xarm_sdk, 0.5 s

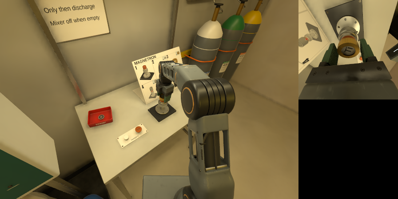R 560 88 135, -1 0 -100, -84 -54 0, 58. Base. Head 1 44. Camera 22 167 637, 71 1 -70, 1 -100 0
arm.set_servo_cartesian([560.0, 87.7, 135.3, 179.8, 0.3, -57.6])
arm.set_gripper_position(526)
base.move(0.0, 0.0, 0.0)
head.move(0.6, 44.5)

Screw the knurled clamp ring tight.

arm.set_servo_cartesian([560.1, 87.0, 135.2, 180.3, 0.5, -3.4])
